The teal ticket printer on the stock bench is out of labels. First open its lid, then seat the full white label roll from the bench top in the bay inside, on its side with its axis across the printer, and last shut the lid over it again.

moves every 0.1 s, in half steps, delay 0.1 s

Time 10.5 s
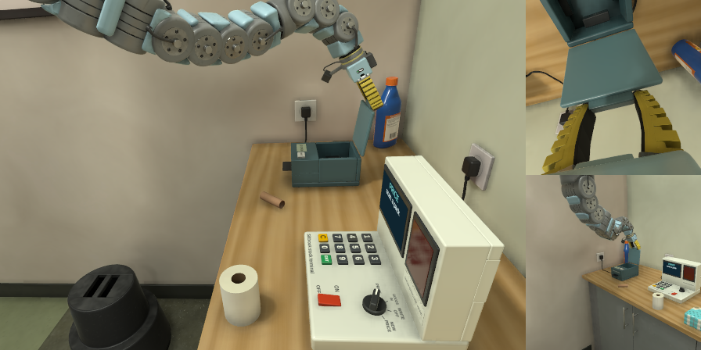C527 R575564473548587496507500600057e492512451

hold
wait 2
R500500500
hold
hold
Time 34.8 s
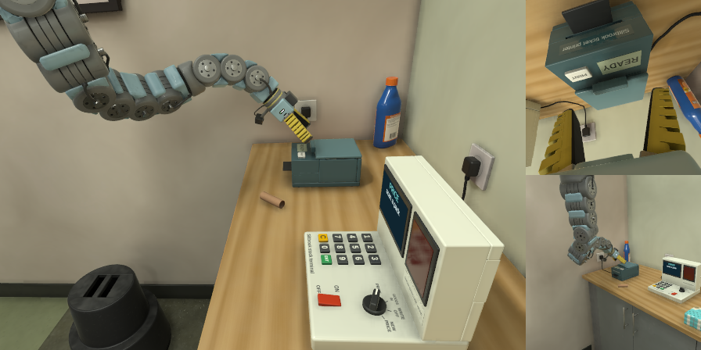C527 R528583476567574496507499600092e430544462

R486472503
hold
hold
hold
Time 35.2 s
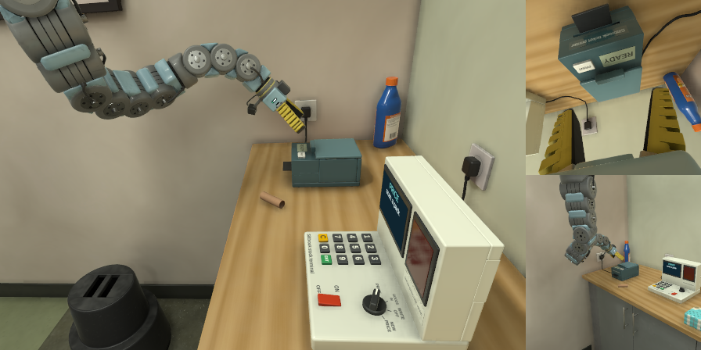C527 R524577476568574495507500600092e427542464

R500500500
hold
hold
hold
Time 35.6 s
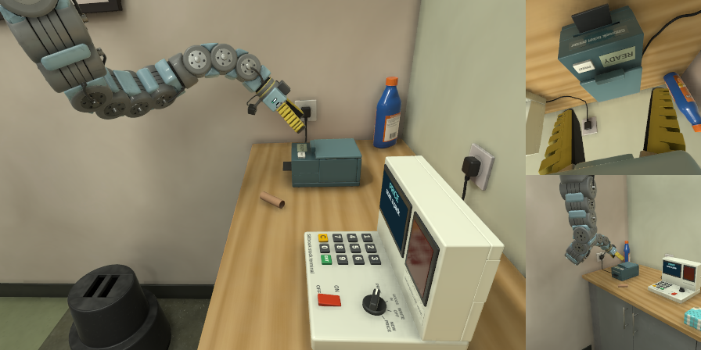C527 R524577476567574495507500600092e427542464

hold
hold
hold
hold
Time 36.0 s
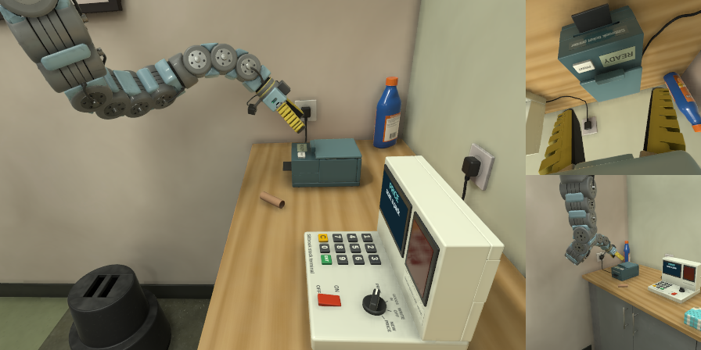C527 R524577476567574495507500600092e427542464

done
